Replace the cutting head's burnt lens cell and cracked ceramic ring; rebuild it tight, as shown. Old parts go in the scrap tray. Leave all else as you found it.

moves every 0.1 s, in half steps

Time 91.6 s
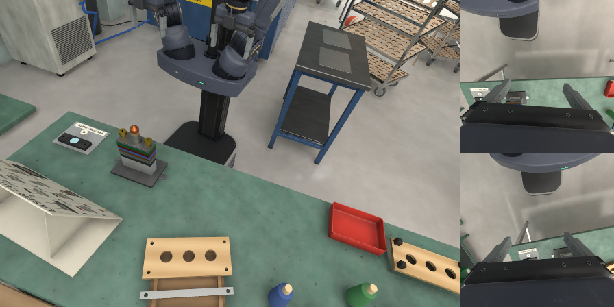C546 R443610495500600500590500456110e427541571 L516600460500600500590500456110e564543521

R501498503 L501498503
B503503501
B510509504
B520518509
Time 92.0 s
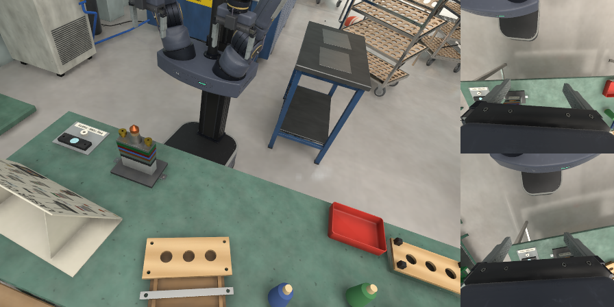C546 R445609491500600500590500457110e428541565 L518600456500600500590500457110e567543516

B530528513
B537536516
B542540518
B546544520
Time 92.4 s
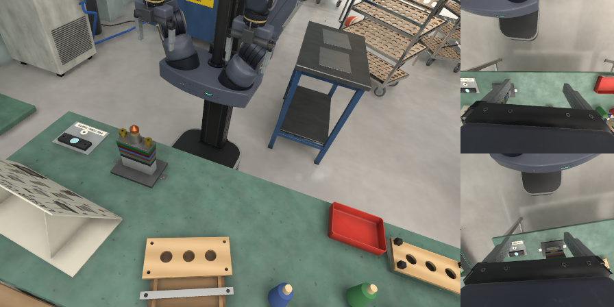C546 R455609468500600500592500461110e434541547 L530600436500600500592500461110e574543503

R500500500 L500500500 B546544520
B545543520
B540539518
B535533515
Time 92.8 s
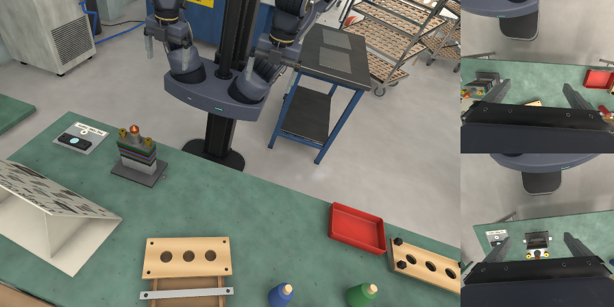C546 R470610439500600500594500467110e445541513 L547601412500600500594500467110e588543479

B526524511
B517516507
hold
hold
